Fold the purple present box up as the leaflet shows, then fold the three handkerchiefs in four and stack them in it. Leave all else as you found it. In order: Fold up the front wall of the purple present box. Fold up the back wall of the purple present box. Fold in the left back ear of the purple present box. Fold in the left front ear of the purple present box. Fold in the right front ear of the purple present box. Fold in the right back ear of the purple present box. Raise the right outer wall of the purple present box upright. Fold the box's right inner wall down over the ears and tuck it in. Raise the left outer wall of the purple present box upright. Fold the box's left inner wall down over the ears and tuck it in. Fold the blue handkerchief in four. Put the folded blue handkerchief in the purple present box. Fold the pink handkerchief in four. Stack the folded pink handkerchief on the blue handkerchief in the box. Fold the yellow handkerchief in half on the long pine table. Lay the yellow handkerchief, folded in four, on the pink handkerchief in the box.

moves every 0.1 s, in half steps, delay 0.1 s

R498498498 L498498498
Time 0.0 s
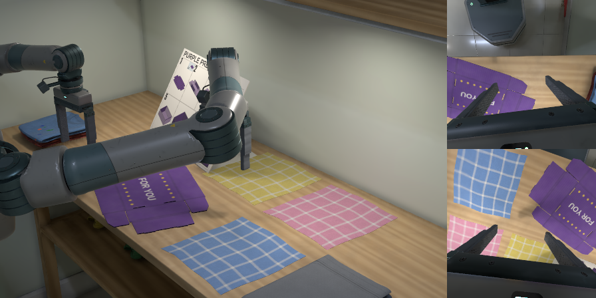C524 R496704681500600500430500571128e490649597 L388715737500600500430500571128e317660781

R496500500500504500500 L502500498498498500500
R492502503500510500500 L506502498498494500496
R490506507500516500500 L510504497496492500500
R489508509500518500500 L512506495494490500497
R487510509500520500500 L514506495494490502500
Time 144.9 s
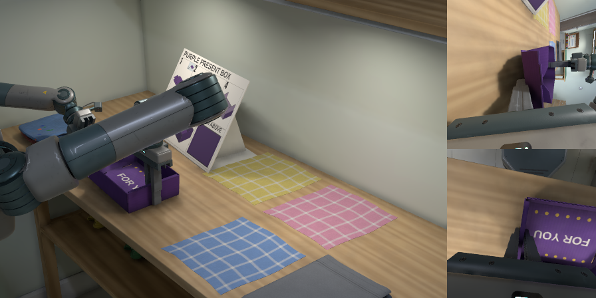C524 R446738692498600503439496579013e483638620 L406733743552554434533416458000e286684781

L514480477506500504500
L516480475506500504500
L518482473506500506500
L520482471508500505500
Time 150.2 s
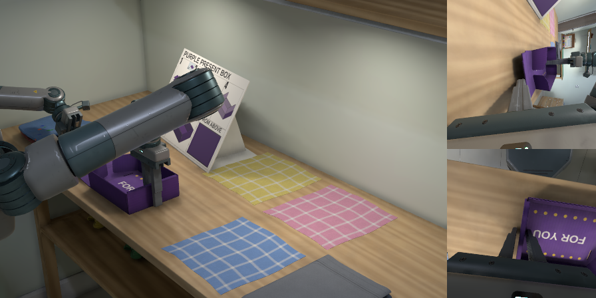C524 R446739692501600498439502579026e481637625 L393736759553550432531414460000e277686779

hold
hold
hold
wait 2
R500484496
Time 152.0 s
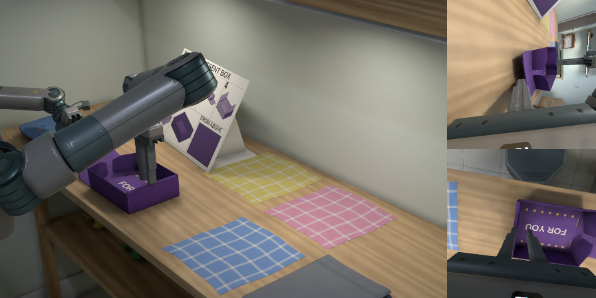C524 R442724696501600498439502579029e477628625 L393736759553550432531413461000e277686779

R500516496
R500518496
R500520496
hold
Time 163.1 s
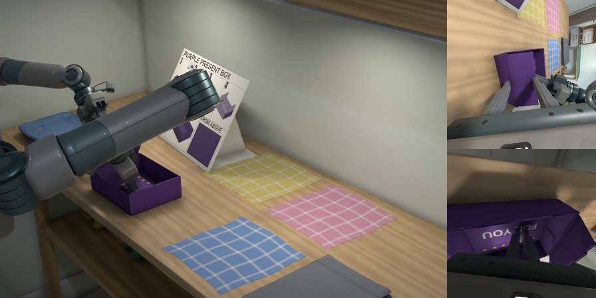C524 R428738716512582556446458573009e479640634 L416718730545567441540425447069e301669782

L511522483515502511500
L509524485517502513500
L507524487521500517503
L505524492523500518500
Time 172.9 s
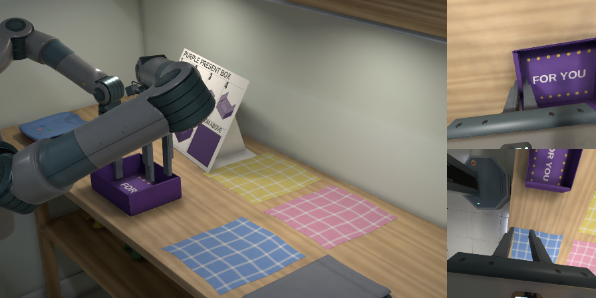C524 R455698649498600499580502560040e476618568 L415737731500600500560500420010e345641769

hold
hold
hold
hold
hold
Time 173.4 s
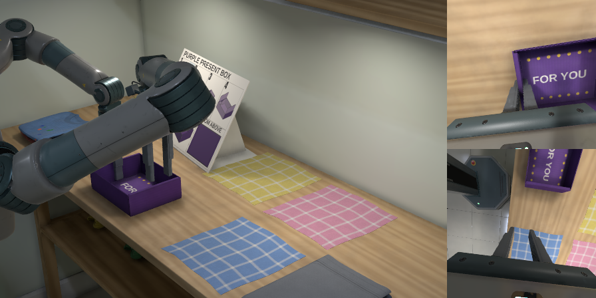C524 R455698649498600499580502560040e476618568 L415738731500600500560500420010e345641769

L496506500500500502510
L496502500500500502513
L498492500500500500500
R496498498 L498488498500500498506
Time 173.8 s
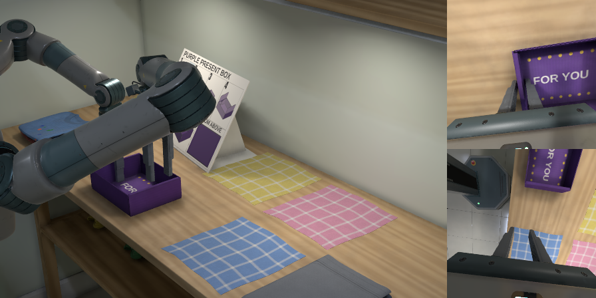C524 R455698649498600499580503560040e476618568 L415739731499600500560500420023e345641769

hold
L498492500
L498494500500500500500
hold
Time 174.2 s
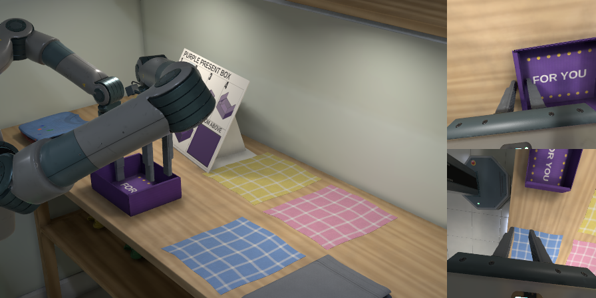C524 R455698649498600499580502560040e476618568 L415738731500600500560500420029e344641769

L498498500
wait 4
L496500500
hold
L496500502
hold
hold
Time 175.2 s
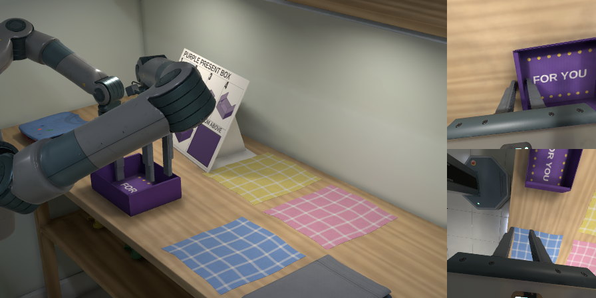C524 R455698649498600499580503560040e476618568 L415738731500600500560500420029e344641769

hold
L498484498
L500468496
L502446496
L504432494
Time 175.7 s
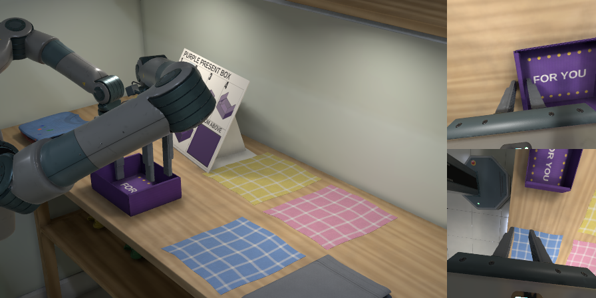C524 R455698649498600499580503560040e476618568 L415736732500600500560500420029e344640769

L505424492e499458484
L507428487
L513450479
L514478475
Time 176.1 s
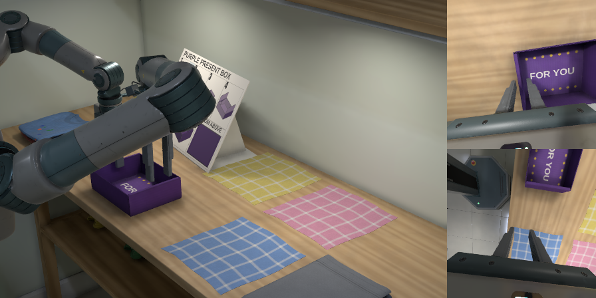C524 R455698649498600499580503560040e476618568 L416725730500600500560500420029e343634767

L513500479
L507510487
L502512496
L498512498
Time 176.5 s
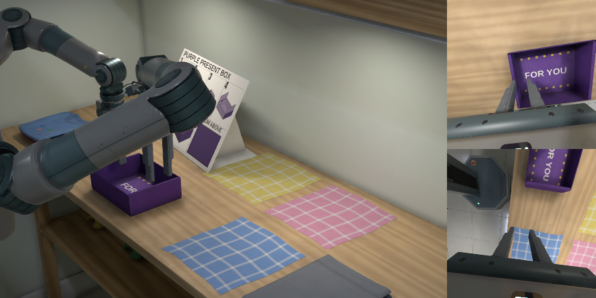C524 R455698649498600499580503560040e476618568 L418723727500600500560500420029e346632765

L496512500
L496516500
L496518500
L496518500
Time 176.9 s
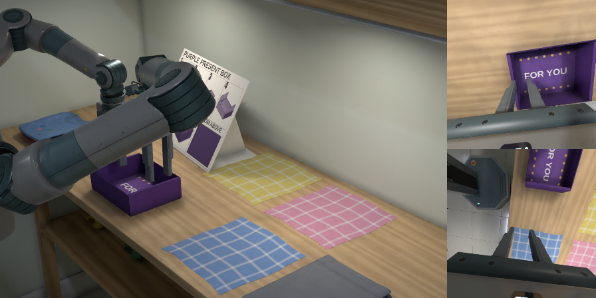C524 R455698649498600499580502560040e476618568 L419724727500600500560500420029e346633765

L496518500
hold
hold
hold
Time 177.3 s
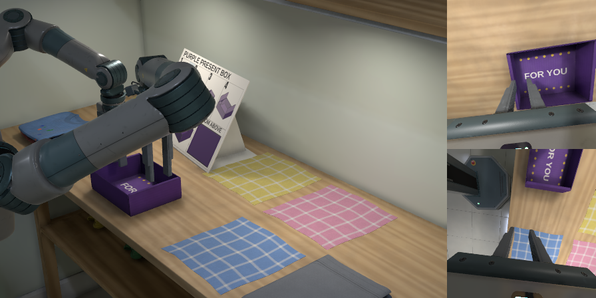C524 R455698649498600499580502560040e476618568 L419724727500600501560501420029e347633765

hold
L496502500
L496486500
L496474500
L496462500498502498500
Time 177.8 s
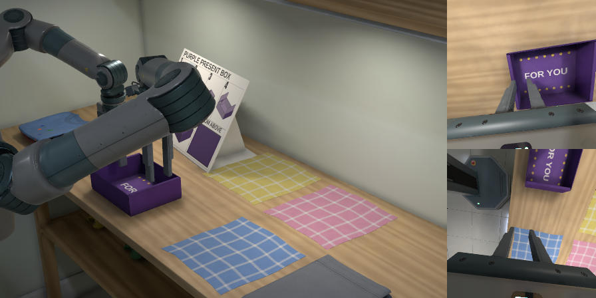C524 R455698649498600499580503560040e476618568 L419724727499600501560501420028e347633764

L496458498500508498500
L496464496500516498500
L496470494500524498500
L493474490500530498500
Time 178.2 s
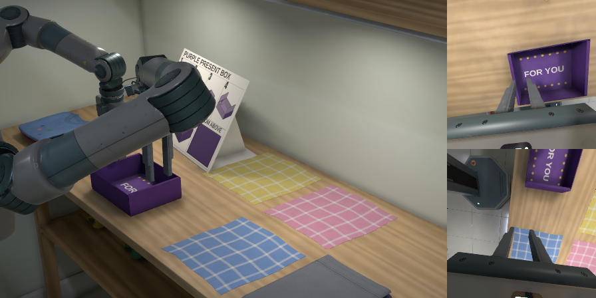C524 R455698649498600499580502560040e476618568 L418719727500600500558500418029e345630764

L489474485500534498500
L485474479500536498503
L482474473500538498500
L480476471500540498500e492492501
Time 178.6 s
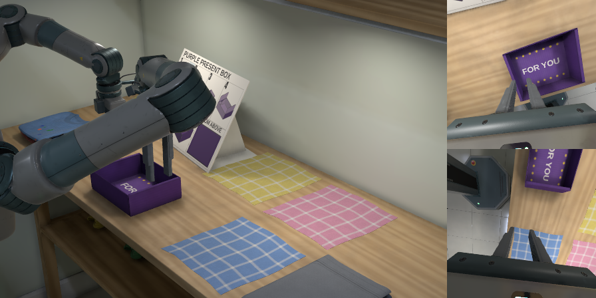C524 R455698649498600499580503560040e476618568 L417715725501600500543500410032e343629765

L478478467500544496500e492492501
L478480465500546496503e492494501
L477480463500548496500e492498503
L480480465500550498500e494500502
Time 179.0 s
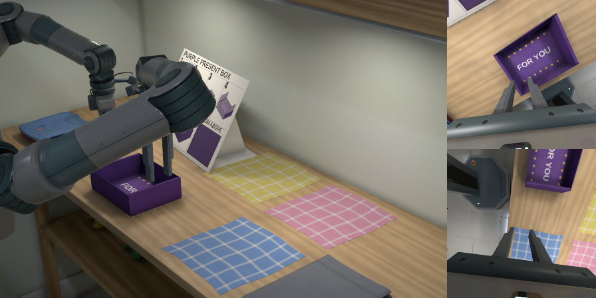C524 R455698649498600499580503560040e476618568 L414711720503600500521499402035e342628765

L480478467498550498500
L480480469498550498500
L480480469498550496500
L480482471500548496503
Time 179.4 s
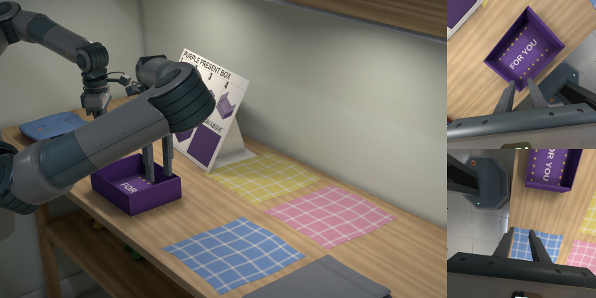C524 R455698649498600499580503560040e476618568 L412708715504600498493499400035e341627765

L480482471500548496500
L482484473500546498500
L482486473500542498500
L484488475500540498500
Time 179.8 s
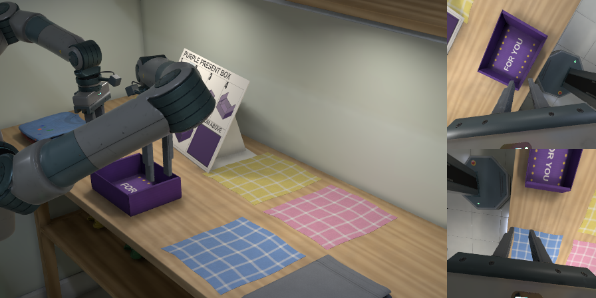C524 R455698649498600499580503560040e476618568 L409705710506600497467499406038e340628766

L484490477500536498500
L487492479500534498500e500502502
L487492481500532498500
L487492481500528498503
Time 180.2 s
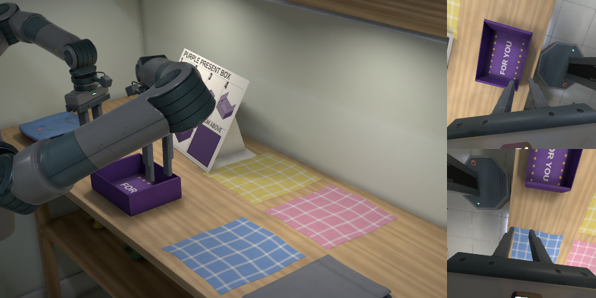C524 R455698649498600499580503560040e476618568 L407704707506600496448500414038e340629766

L489494483498526498500
L489496485498524498500
L489496487498522498500
L489496489500520498500
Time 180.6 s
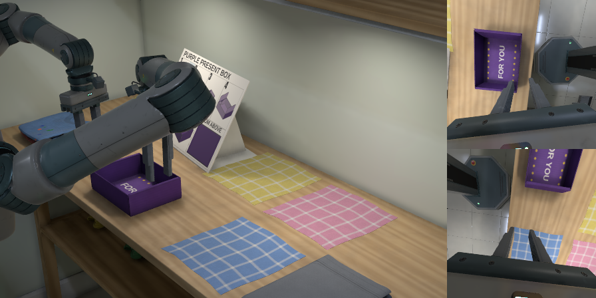C524 R455698649498600499580502560040e476618568 L405703704506600495436500423041e340629766

L491496491
hold
hold
hold
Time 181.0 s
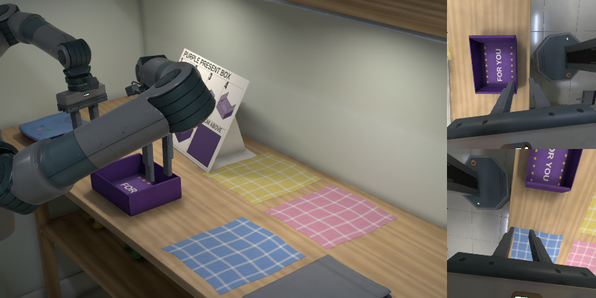C524 R455698649498600499580503560040e476618568 L404703702507600494430500429041e340629766

hold
B500494498
B500483495
B501469492
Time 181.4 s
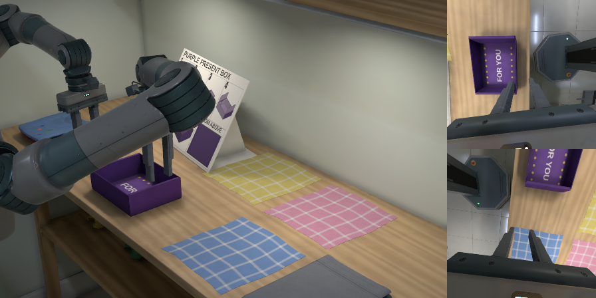C524 R456698648498600498580502560040e477618568 L405703702507600494429500429041e341629766

B501457489
B501447486
B501439483
B501434482
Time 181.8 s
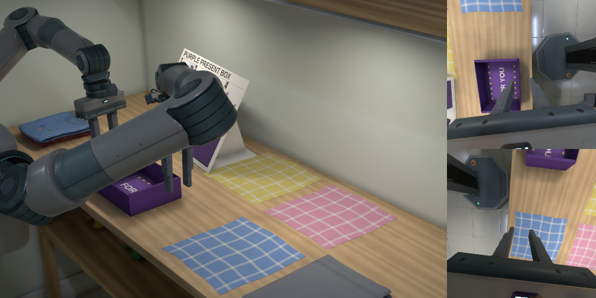C524 R470698630498600498582503557040e487618552 L421703686506600494427500432041e357629754

B500432481
B500433482
B500436482
B501441484
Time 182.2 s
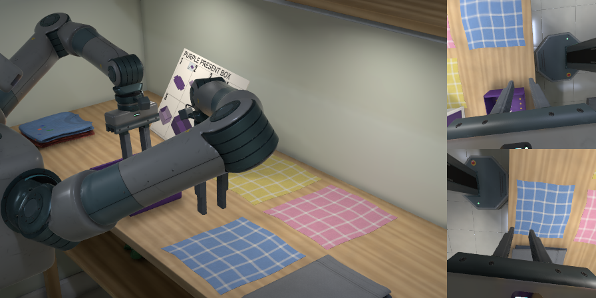C524 R490698603498600499585503553040e502618524 L444703661506600494423500436041e383629733

B501448485
B501458488
B500470492
B500483496
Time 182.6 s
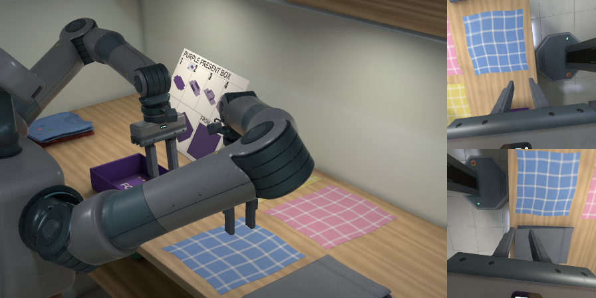C524 R504698582497600499587503550040e513618502 L461703642505600493421500439041e403629715

hold
hold
hold
hold
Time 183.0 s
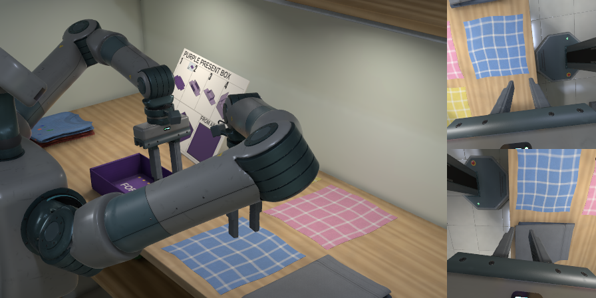C524 R505698581498600499587502549040e516618498 L462703640506600493421500439041e406629712

hold
hold
hold
hold
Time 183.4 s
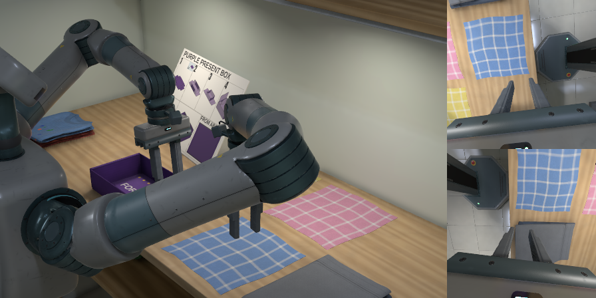C524 R505698580498600499587503549040e516618497 L462703639506600493421500439041e407629712

R491510509500498500500 L496510498
R483524515502496502500 L498522494
R476540524504494502500 L497538490
R470550528504492502500 L499548490
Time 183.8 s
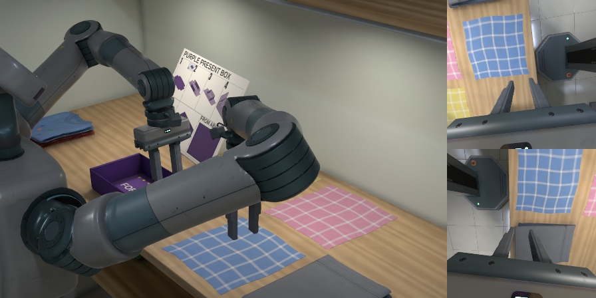C524 R504700581497600499586503550040e516619498 L462705639506600493421500439041e407630712

R466562532506490504500 L497560488
R462574535506490504500e525520548 L497568486
R462586535506488506500e529528550 L497578486
R464592532508488505500e530534552 L499582488
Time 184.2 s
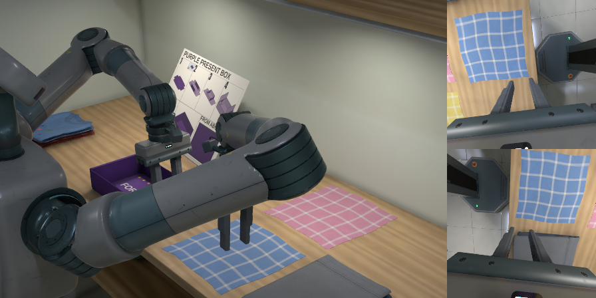C524 R499711586496600502584503555040e519621504 L462714637505600493421500439041e411635712

R470594526506488506500e535550544 L497584490
R475592522506490504500e539568537 L498580494
R481586513e536572530 L498572494
R487576511e530562528 L498562496
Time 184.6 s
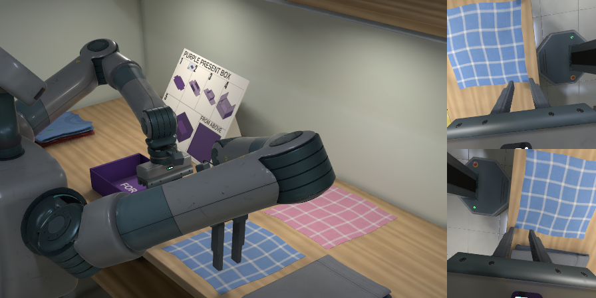C524 R495726591493600504580503560040e524628511 L462728636505600493421500439041e415642712

R490566507e522546525 L498554498
R492552505e517534519 L498544498
R494534502e511522513 L496528500
Re506512506
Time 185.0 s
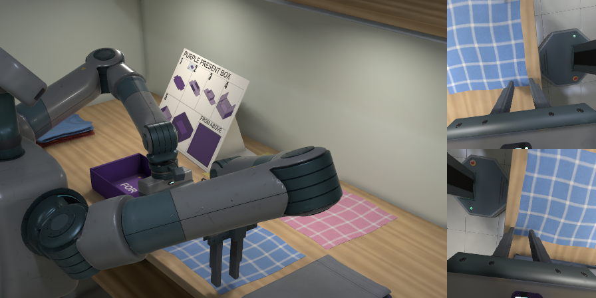C524 R494735592492600505580503560040e529636516 L462736635505600493421500439041e418649712

R498506500
R498500500
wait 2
R502502500502500498500 L502504500
R504506502504500496500 L506510500500502500500
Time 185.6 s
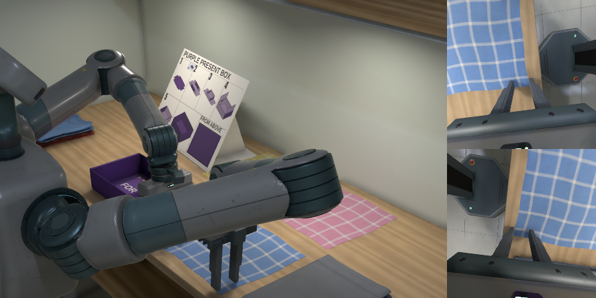C524 R494738592493600505580503560040e529637516 L462737636506600493421500439041e418650712

R502510500504500496500 L506516498
R500512500 L502516498
R498510500502500498500
hold
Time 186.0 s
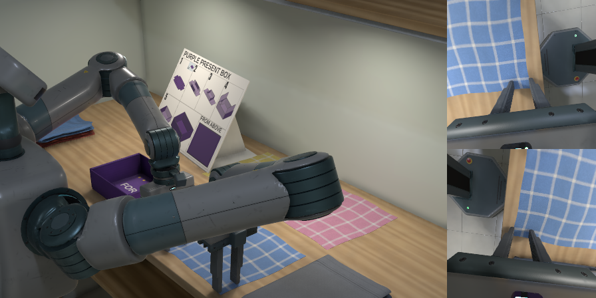C524 R494739592494600507580500560040e529638516 L463740635505600493420500440041e419651711

L498502500500500500497
R498500500
hold
R498500500500500500492 L498500500500500500494
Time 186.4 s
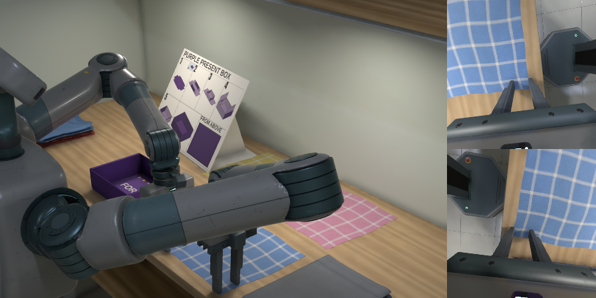C524 R494740592495600507580500560040e530639516 L463740635505600493420500440038e419652711

hold
hold
hold
R498500500500500500492 L498502500500500500492
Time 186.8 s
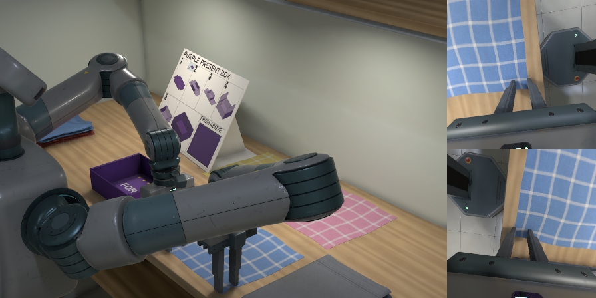C524 R494740592495600507580500560032e530639516 L463740635505600493420500440032e419652711

hold
R498500500500500500492 L496502500500500500492
hold
R498500500500500500493 L496502500500500500493
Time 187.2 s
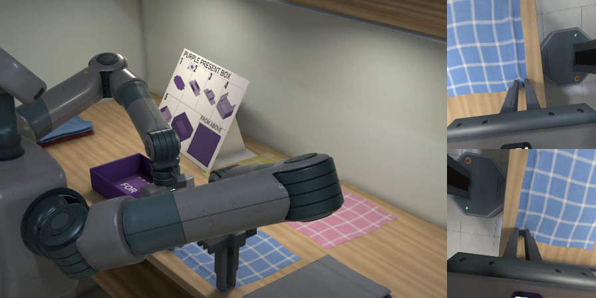C524 R494740592495600507580500560016e530639516 L463740635505600493420500440016e419652711

hold
R498500498500500500497 L498502500500500500495
hold
R498500498500500500497
